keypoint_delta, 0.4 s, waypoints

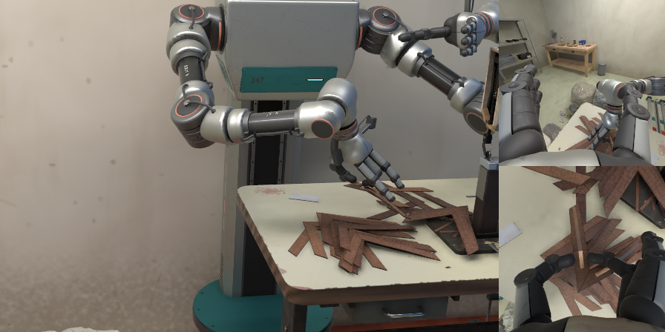R 284 666 1754, 34 90 27, 75 -8 -66, 16, tips 0 -19 129, 23 90 139, 0 15 131, -23 94 137. L 402 320 1710, -71 7 -70, -69 12 72, 126, tips 0 76 145, 23 -74 147, 0 -74 147, -23 -74 147. Camera 772, 2 34 94, 100 -5 0

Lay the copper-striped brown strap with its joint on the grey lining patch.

R458507616523496487499497505t500502500i500500500m500495497r500501499 L500500500
